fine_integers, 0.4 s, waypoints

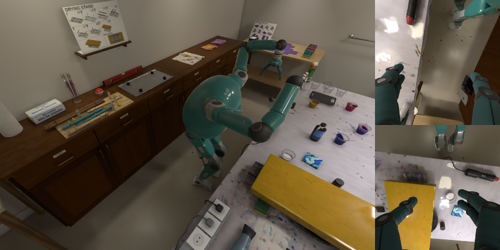R 409 -137 354, 0 0 -100, 1 100 0, 79, tips 0 -49 145, 12 48 147, -12 48 147. L 277 425 342, 1 0 -100, -100 0 -1, 126, tips 0 75 145, 12 -74 146, -12 -74 147. Base. Camera 337 -1047 1007, -36 65 -67, 87 49 0
40860,-13691,35391,-174,-31410,0,7934,0,-4861,14547,1152,4770,14688,-1151,4796,14683,27703,42490,34237,-22150,22210,-120,12610,0,7517,14545,1151,-7366,14636,-1152,-7404,14655,0,0,0

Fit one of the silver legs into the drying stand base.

40788,-13738,35438,-176,-31428,-13,7997,0,-4951,14553,1152,4752,14674,-1151,4831,14693,27631,42448,34299,-22142,22201,-119,12610,0,7514,14545,1151,-7404,14655,-1151,-7404,14655,-2713,-787,1934
